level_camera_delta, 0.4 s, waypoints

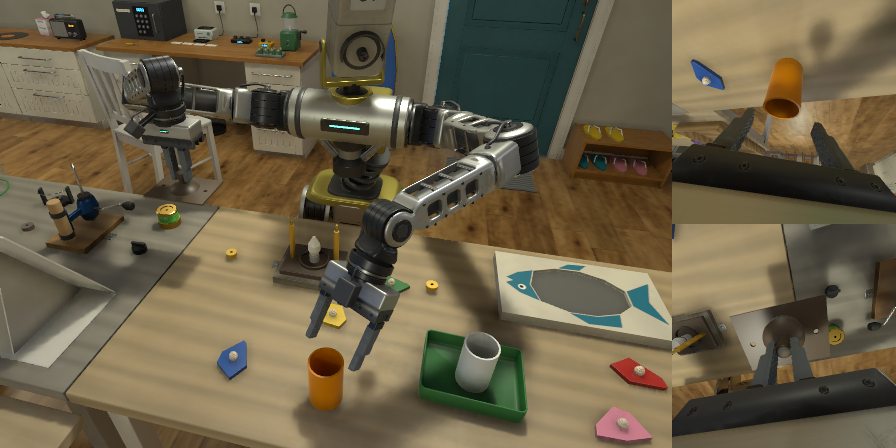R -324 444 800, 0 100 0, -98 0 22, 19. L 4 536 427, -38 83 -41, 74 0 -67, 80. Base. Camera 659, 1 58 81, 100 -1 0

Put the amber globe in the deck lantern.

R500499500500500500482 L494499498498497501500 B500500500
